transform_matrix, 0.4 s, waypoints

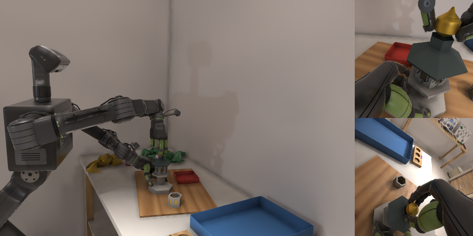R 502 43 185, -2 2 -100, 8 -100 -2, 21, tips 15 31 125, 24 66 126, 6 67 126, -10 40 66, -21 39 59. L 490 58 39, 38 -56 -74, -84 -54 -2, 47, tips 22 -5 124, 17 -91 125, 6 -44 71, -10 -41 63, -21 -39 57. Base. Camera 394 -1138 569, 14 97 -18, 99 -14 3
right matrix: 0.996 0.085 -0.015 0.502 0.085 -0.996 0.019 0.043 -0.014 -0.020 -1.000 0.185; gripper: 0.021; thumb: 0.015 0.031 0.125; index: 0.024 0.066 0.126; middle: 0.006 0.067 0.126; ring: -0.010 0.040 0.066; little: -0.021 0.039 0.059
left matrix: 0.392 -0.839 0.376 0.490 -0.626 -0.543 -0.559 0.058 0.674 -0.016 -0.739 0.039; gripper: 0.047; thumb: 0.022 -0.005 0.124; index: 0.017 -0.091 0.125; middle: 0.006 -0.044 0.071; ring: -0.010 -0.041 0.063; little: -0.021 -0.039 0.057
base: 0.000 0.000 0.000

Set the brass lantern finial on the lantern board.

right matrix: 0.822 0.569 -0.020 0.503 0.569 -0.822 0.022 0.042 -0.004 -0.029 -1.000 0.184; gripper: 0.002; thumb: 0.016 0.049 0.118; index: 0.022 0.053 0.123; middle: 0.006 0.055 0.122; ring: -0.010 0.040 0.061; little: -0.020 0.041 0.056
left matrix: 0.406 -0.840 0.360 0.489 -0.632 -0.543 -0.553 0.058 0.660 -0.003 -0.751 0.028; gripper: 0.032; thumb: 0.016 -0.019 0.124; index: 0.016 -0.074 0.125; middle: 0.006 -0.044 0.068; ring: -0.010 -0.042 0.061; little: -0.021 -0.040 0.055
